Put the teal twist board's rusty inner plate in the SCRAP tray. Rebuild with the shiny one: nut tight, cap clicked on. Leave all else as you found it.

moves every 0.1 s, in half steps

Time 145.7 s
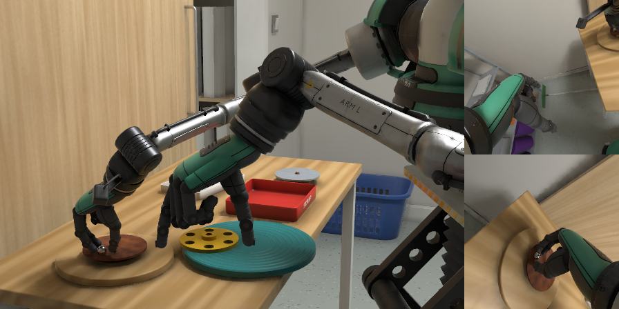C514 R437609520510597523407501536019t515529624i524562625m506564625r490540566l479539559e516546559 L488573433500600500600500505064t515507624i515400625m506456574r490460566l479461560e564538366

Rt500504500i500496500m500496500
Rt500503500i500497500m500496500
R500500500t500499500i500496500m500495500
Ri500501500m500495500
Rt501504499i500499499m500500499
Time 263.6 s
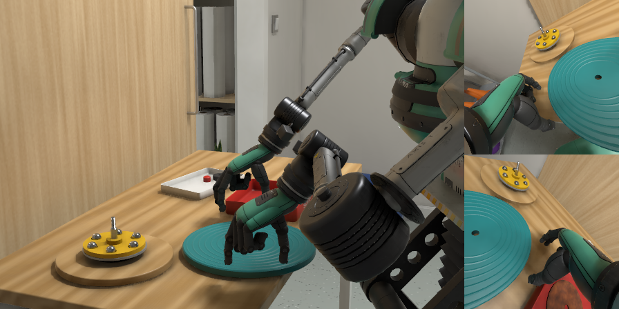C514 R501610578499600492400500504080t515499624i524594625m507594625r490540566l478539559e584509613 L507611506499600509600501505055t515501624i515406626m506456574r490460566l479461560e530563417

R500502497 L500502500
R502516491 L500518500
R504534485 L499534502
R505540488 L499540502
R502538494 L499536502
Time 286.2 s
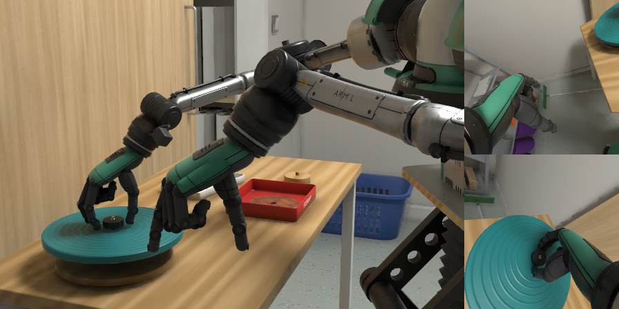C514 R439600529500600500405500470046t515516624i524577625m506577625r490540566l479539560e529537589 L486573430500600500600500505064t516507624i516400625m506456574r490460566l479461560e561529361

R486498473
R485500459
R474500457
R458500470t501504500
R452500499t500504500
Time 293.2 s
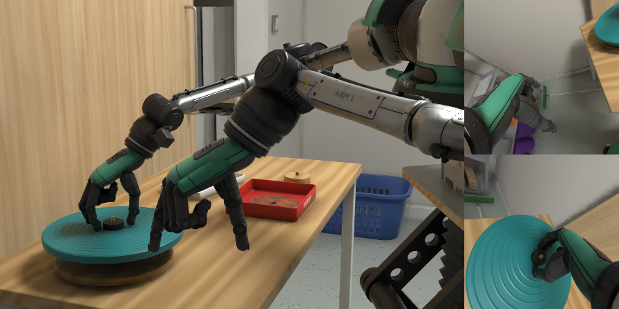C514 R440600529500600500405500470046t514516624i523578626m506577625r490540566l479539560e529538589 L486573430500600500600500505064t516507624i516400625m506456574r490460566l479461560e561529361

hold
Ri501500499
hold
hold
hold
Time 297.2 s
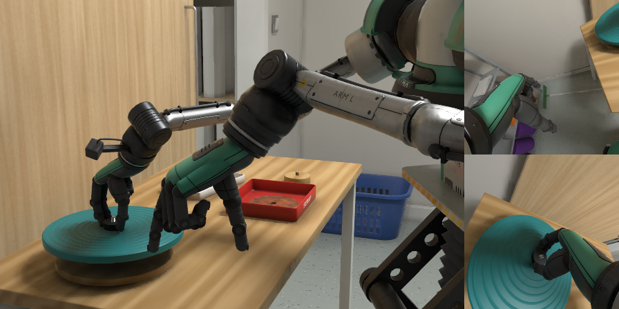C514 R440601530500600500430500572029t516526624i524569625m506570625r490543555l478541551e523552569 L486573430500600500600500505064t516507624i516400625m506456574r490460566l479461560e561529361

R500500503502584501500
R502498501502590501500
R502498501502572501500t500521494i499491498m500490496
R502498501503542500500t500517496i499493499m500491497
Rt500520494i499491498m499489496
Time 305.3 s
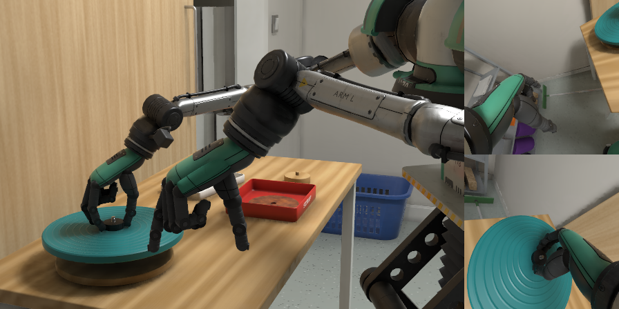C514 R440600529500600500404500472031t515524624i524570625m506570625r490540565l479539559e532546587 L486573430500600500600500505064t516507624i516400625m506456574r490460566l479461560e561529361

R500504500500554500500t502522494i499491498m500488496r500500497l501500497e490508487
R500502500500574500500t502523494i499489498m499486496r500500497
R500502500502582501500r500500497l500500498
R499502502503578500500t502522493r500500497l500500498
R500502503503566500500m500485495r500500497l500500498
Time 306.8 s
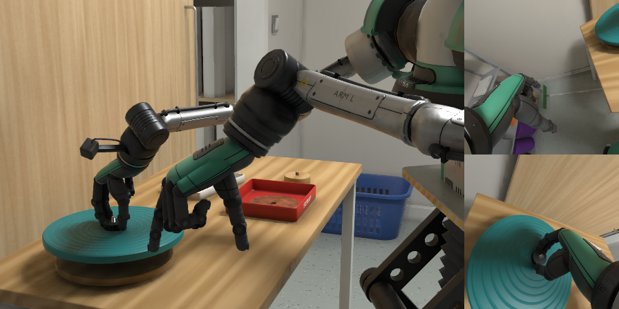C514 R440601530500600500438500578028t510525623i525568625m507569625r490543556l478542551e521553566 L486573430500600500600500505064t516507624i516400625m506456574r490460566l479461560e561529361

R500500500501526498500
hold
Rt515523493
hold
R500498500t509513497i498495499m499493498
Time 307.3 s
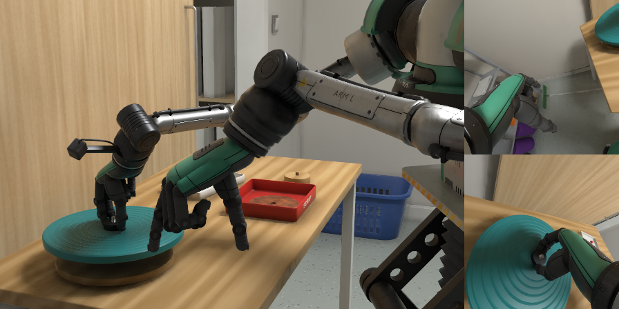C514 R440601530501600500446500584027t509526623i524567625m506568625r490543556l478542551e520553562 L486573430500600500600500505064t516507624i516400625m506456574r490460566l479461560e561529361

R499496502t501501500i500499500m500499500
R499496502500504500500t500499500i500501500m500501500
Rt500499500i500502500m500502500
R500494500t501499500i500502500m500503500
R500490500t501498500i500503500m500503500
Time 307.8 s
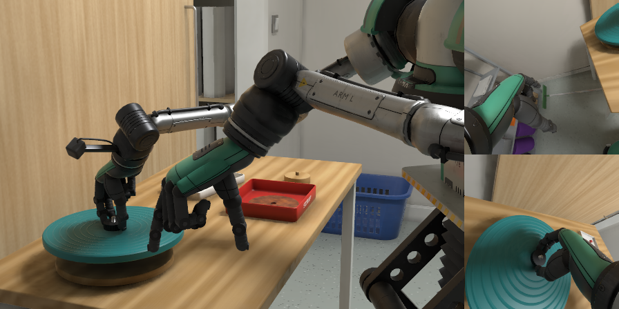C514 R440600530501600500448500585033t508522624i524570625m506571625r490543556l478542551e520552562 L486573430500600500600500505064t516507624i516400625m506456574r490460566l479461560e561529361

R500488500t503493500i500507500m500506500r500499502l500499501
Rt505493500r500498506l501497503
Rt505496500i499504500m500504500r500499505l501498506
Rr500499503l501499504
Rr500500502
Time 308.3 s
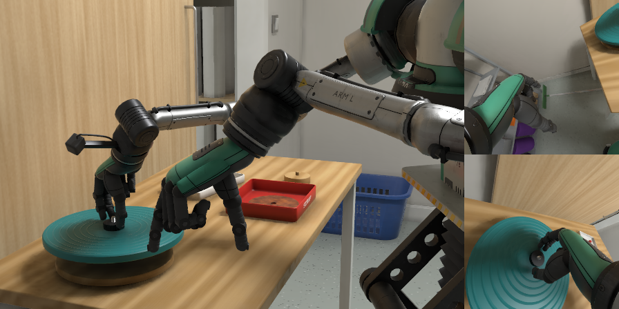C514 R440599530501600500448500585046t514516624i524577625m506577625r490541561l479540556e520552562 L486573430500600500600500505064t516507624i516400625m506456574r490460566l479461560e561529361

R500504500t501506501i500496501m500495500r500499505l500499504
R500512497t501512501i500490501m500489500
R501514496t501512500i500488500m500488500
Rt501502499i500498499m500499499
R501504498500502500500t501512496i499497498m500496497r500500498l501501498
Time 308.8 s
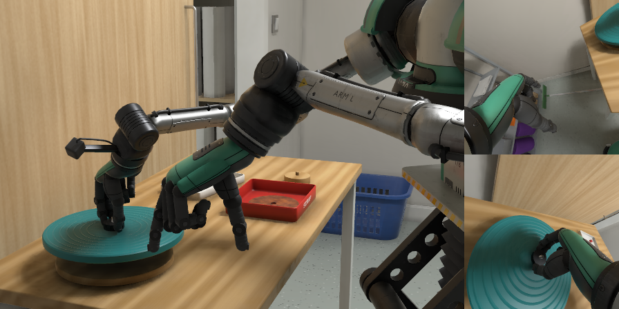C514 R440601530501600500448500585031t515523625i524569626m506570626r490540566l478539560e520553562 L486573430500600500600500505064t516507624i516400625m506456574r490460566l479461560e561529361

R501504498500510500500t502525492i498490496m499490495r500500497
R500502500500530500500t503530490i498486496m499486495r500500497l501500497
R500500503502560501500t503528490r500500497l501500497
R502500501502572501500t505530490i498485496m500483495r500500497e474484428
R504500501503562500500t508530489m499482494r500500497l500500498
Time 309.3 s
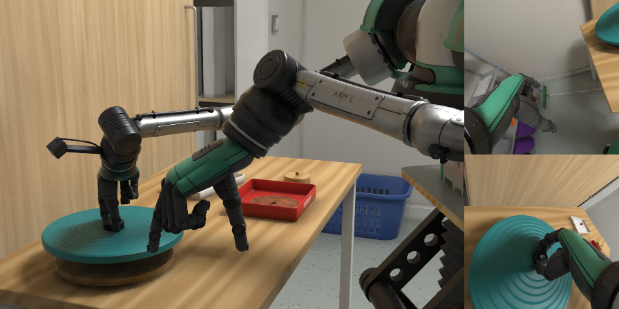C514 R439601529500600500479500598027t508527623i524566624m507571625r490540561l479539555e516552552 L486573430500600500600500505064t516507624i516400625m506456574r490460566l479461560e561529361

R507500501501540498500t513529489r500500497l500500498
R509500502501520498500t516529490m498480493l500500498
Rt519529490i497489497r500501497l500501498
hold
Rt520528490i497490497m498481493l500501499
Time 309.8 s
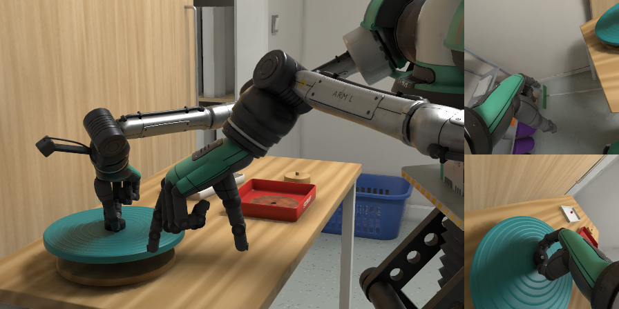C514 R439601529500600501495499600026t505527623i524565625m508571625r490541557l479540552e515550546 L486573430500600500600500505064t516507624i516400625m506456574r490460566l479461560e561529361

R504500501t512516496i498495498m498489496
R502498501498502499500t501502500i500499500m500499500r500500501l500499501
R499496502498500499500t499499500i500501500m500501500l500499501
R499496502500496500500t500499500i500502500m500501500
R500494500499490502500t500499500i500503500m500502500
R502488501499484502500t501498500i500503500m500502500
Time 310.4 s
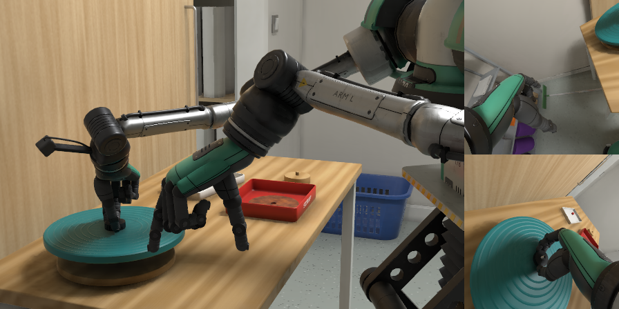C514 R439601529501600500491500600031t504524623i525567625m508573625r490541558l478540553e515550547 L486573430500600500600500505064t516507624i516400625m506456574r490460566l479461560e561529361

R502486501500482500500t504491500i500508500m499507500r500500502l501500502
Rt507492501i499508501m499506500r500500504l501499504
Rt507495501m499502500r500499503
Rt505499501i499503500m499498500r500500502
Rt503500501r500500502l500500502
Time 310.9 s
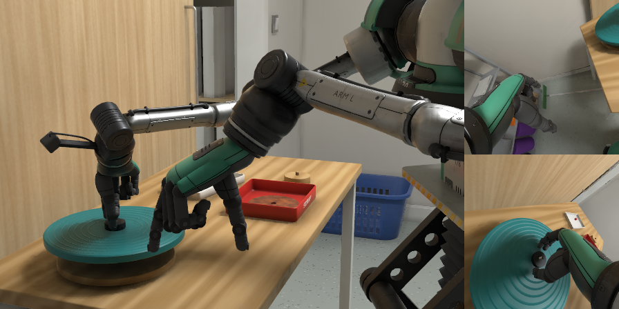C514 R439599529500600501483500599046t512516624i524576626m507578625r490540562l479539557e515550550 L486573430500600500600500505064t516507624i516400625m506456574r490460566l479461560e561529361

R500490503500498500500t503506500i500495500m500496500r500500504l500500503
R503472513500496500500t502506500i500495500m500495500
R510460537500490500500t501505500i500495500m500495500
R524466577498486499500t500504500i500495500m500495500
R535478613498482499500t500504500m500495500e547502621
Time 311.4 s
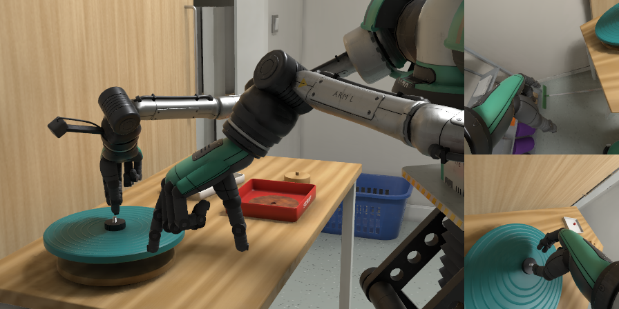C514 R441593537500600501477500597033t515522624i524570625m507571625r490540566l479539559e518550560 L486573430500600500600500505064t516507624i516400625m506456574r490460566l479461560e561529361

R541490628498480499500i500499500m500498500e561496630
R544496631500480500500t501513497i499494499m500494498r500500498l500501498
R543500630500480500500t500502500i500499500m500499500r499500500l500501500
R541498628498480499500t500498500l500500501
R541500628498480499500
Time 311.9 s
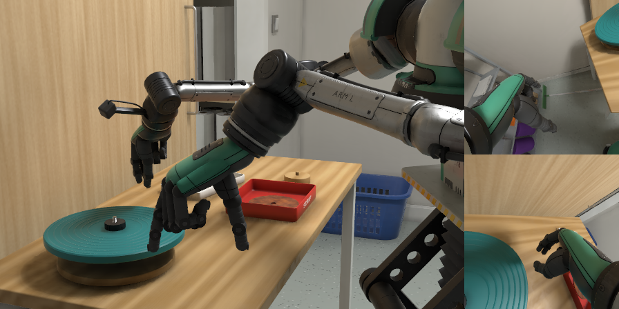C514 R451591570500600500460500592023t515528624i523567625m507567625r490540565l479539559e536547590 L486573430500600500600500505064t516507624i516400625m506456574r490460566l479461560e561529361

R541500628498480499500i500501500r500500501e582448582
R541500628500480500500
R543498630500482500500
R543498630500482500500
R541498628498480499500
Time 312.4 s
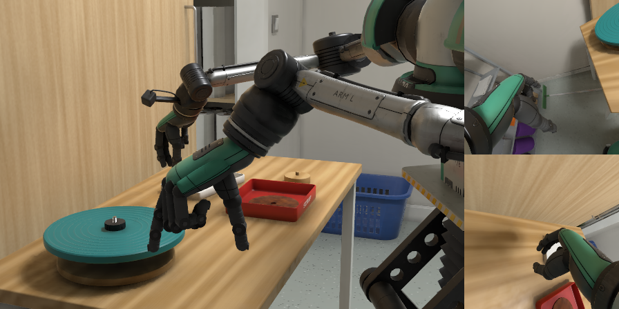C514 R462591603500600500445500584026t515526624i523567625m507568625r490540566l478539560e557532608 L486573430500600500600500505064t516507624i516400625m506456574r490460566l479461560e561529361

R541498628498480499500
R543498630500480500500
R543498630500480500500
R541500628500480500500
R541500628500482500500
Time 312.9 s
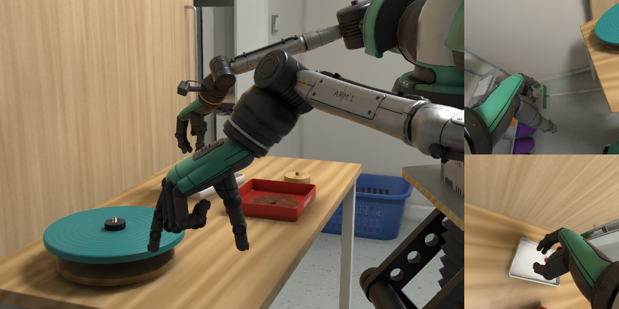C514 R472591636501600500431501572026t515526624i523567625m507568625r490540566l478539560e569516613 L486573430500600500600500505064t516507624i516400625m506456574r490460566l479461560e561529361

R540518620500482500500
R534550602499480502500
R525574573499482502500
R513570537500486500500
R505552509
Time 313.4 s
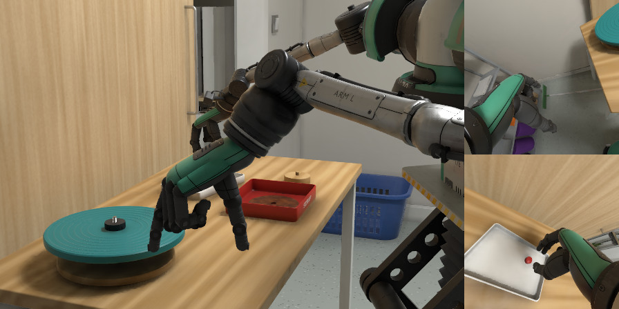C514 R479603659500600500421501561027t515526624i523567625m507568625r490540566l478539560e569520612 L486573431500600500600500505064t516507624i516400625m506456574r490460566l479461560e561529361

R500530497502496501500
R500514497502498501500
hold
hold
hold
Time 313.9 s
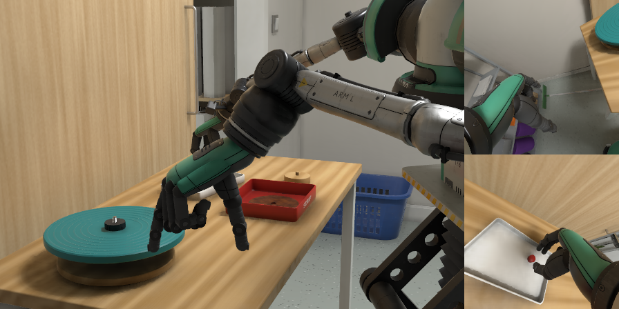C514 R479607658500600500419500559027t515526624i523567625m507568625r490540566l478539560e568522612 L486573430500600500600500505064t516507624i516400625m506456574r490460566l479461560e561529361

R497520497
R494540495
R494550495
R498540499
R500526500
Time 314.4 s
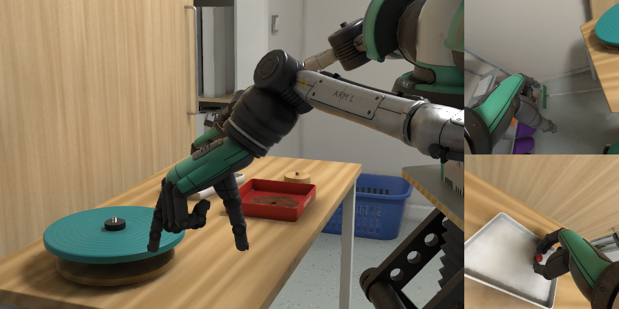C514 R478615658500600500419500559027t515526624i523567625m507568625r490540566l478539560e565528611 L486573430500600500600500505064t516507624i516400625m506456574r490460566l479461560e561529361

R500514500
hold
hold
Ri501502500
Ri501502501
Rt500502501i500500501m500498501
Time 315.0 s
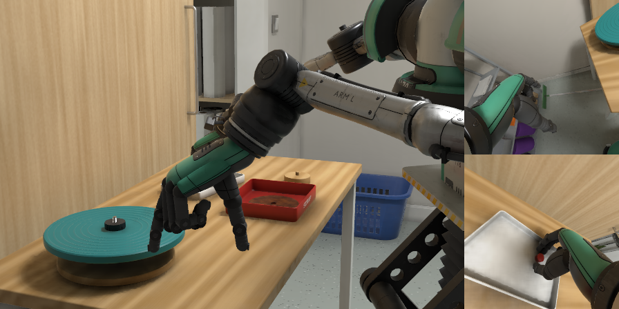C514 R478616658500600501420499559026t515526624i524567625m507567625r490540566l478539560e565529610 L486573430500600500600500505064t516507624i516400625m506456574r490460566l479461560e561529361

R501504498t500504501i500497501m500496501
R501502498t500504500i500496500m500495500
Rt500506500i500494500m500494500
Rt500506500i500494500m500494500
Rt499500500i500494500m500499500
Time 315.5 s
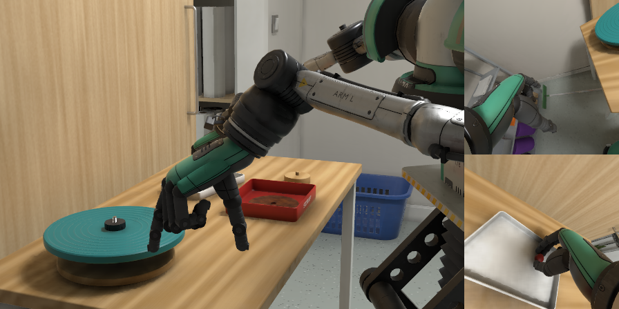C514 R478616658500600501420499559015t515531625i524560626m507561626r490540566l478539560e565529610 L486573430500600500600500505064t516507624i516400625m506456574r490460566l479461560e561529361

Rt500504499i500498500m500497499
R501498498t500509497i499498498m499495497r500500498l501500498
R501490498t501515496i499496498m499492497r500500497l501500497
R500470500498496499500t501515495i499495497m499492496r500500497
R500446500500494500500t500512497i499496499m500492497r500500497l501500497
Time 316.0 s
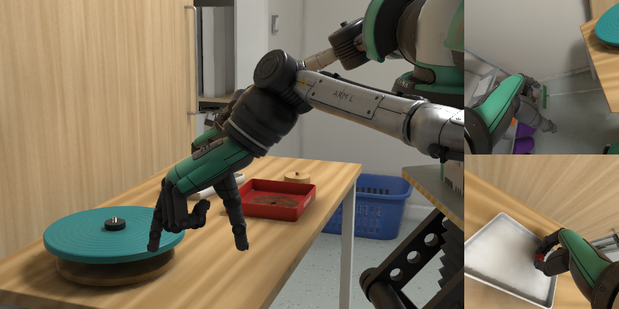C514 R478613658501600500419500558011t516533624i523557624m506561626r490540563l479539557e566527611 L486573431500600500600500505064t516507624i516400625m506456574r490460566l479461560e561529361

R498412499500490500500t500509497i500498499m500493497r500500497
R496388492500486500500r500500497l501500498
R488388464498482499500t499510497r500500497l500500498
R480408431498482499500t499511497i499497500m500492497l500500498
R470446402498482499500t499513496i499496499m500491496r500501497l500501498
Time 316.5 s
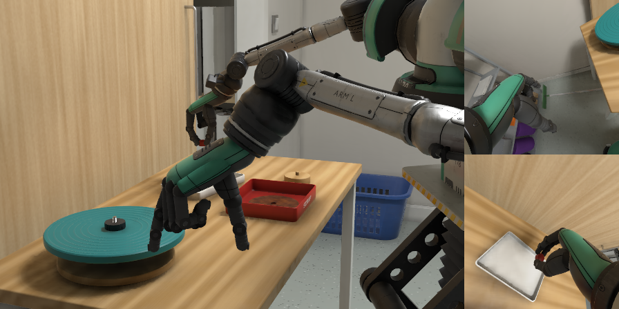C514 R475588649500600501412500547012t516533624i523558625m506561626r490540559l479539553e572512613 L486573430500600500600500505064t516507624i516400625m506456574r490460566l479461560e561529361

R464478384499484502500l500501498
R462498374497484500500
R462502374498484499500r500501499l500501499
R462500374500482500500
R462500374499482502500
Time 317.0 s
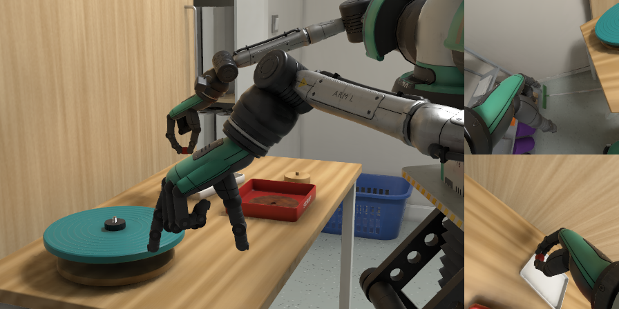C514 R466587617500600501406500533011t515533624i523557624m506561626r490541557l478541551e571513613 L486573430500600500600500505064t516507624i516400625m506456574r490460566l479461560e561529361

R462500374499484502500r500501499l500501499
R462500374497484500500t499511497i500498500
R462500374498484499500t499510497i500499500m500492497r499502499e456560487
R462500374500482500500t499511496i499498499
R461498373500482500500t499509497i499499499m499493497
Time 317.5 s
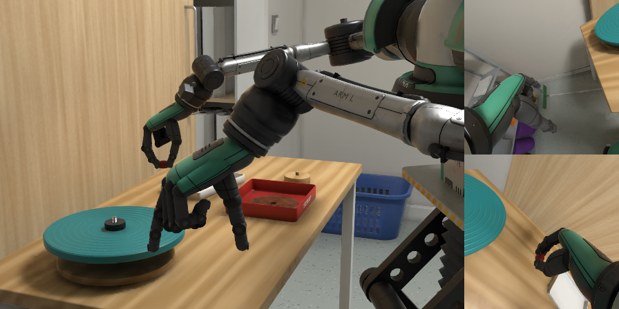C514 R457588585501600500402500519012t515533624i523557625m507561626r490543556l478542551e561527610 L486573430500600500600500505064t516507624i516400625m506456574r490460566l479461560e561529361

R462502374500482500500m499492497
R462500374499484502500
R464500375499484502500
R462498374500484500500
R462500374500482500500
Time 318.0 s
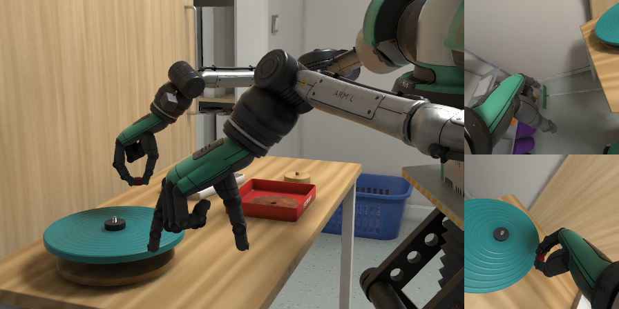C514 R447588553501600500400501505012t515533624i523558624m506561626r490543556l478542551e545543599 L486573430500600500600500505064t516507624i516400625m506456574r490460566l479461560e561529361

R463504373500482500500e431534436
R467508381499484502500e436526436
R475518411500488503500
R486524449500492500500t500510497i500498500m500491496
R495522481500496500500t500512497
